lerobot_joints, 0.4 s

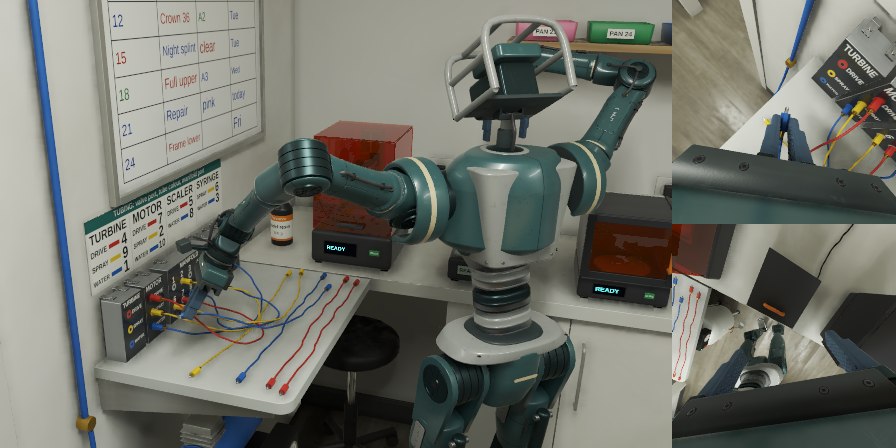R joints -12 133 44 109 139 -96 44, 334 -250 428, 0 0 -100, 0 -100 0, 110. L joints 43 125 -78 118 64 -51 97, 198 651 141, 8 49 -87, 99 -16 0, 12. Torso joints 500. Base. Camera -1064 913 773, 85 -41 -33, -42 -91 2
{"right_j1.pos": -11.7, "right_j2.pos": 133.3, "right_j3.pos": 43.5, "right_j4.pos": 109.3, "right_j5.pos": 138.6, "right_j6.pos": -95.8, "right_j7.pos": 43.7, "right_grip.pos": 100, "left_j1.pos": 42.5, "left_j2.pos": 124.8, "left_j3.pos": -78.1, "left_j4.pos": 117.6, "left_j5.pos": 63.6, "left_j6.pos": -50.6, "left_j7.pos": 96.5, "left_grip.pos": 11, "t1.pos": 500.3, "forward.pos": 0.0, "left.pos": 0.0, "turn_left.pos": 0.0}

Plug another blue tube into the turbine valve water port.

{"right_j1.pos": -11.7, "right_j2.pos": 133.3, "right_j3.pos": 43.5, "right_j4.pos": 109.4, "right_j5.pos": 138.6, "right_j6.pos": -95.8, "right_j7.pos": 43.7, "right_grip.pos": 100, "left_j1.pos": 39.1, "left_j2.pos": 114.8, "left_j3.pos": -83.1, "left_j4.pos": 100.1, "left_j5.pos": 67.2, "left_j6.pos": -28.5, "left_j7.pos": 68.4, "left_grip.pos": 0, "t1.pos": 500.2, "forward.pos": 0.0, "left.pos": 0.0, "turn_left.pos": 0.0}
